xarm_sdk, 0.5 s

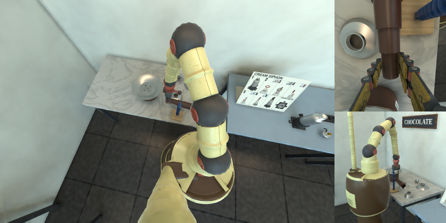R 512 170 108, 0 1 -100, -96 29 0, 36. Camera 35 194 1068, 36 -1 -93, -1 -100 0
arm.set_servo_cartesian([512.3, 170.0, 107.7, 179.9, 0.4, -106.6])
arm.set_gripper_position(233)

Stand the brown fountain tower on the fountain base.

arm.set_servo_cartesian([535.2, 121.1, 152.5, 180.0, 0.0, -121.7])
arm.set_gripper_position(175)
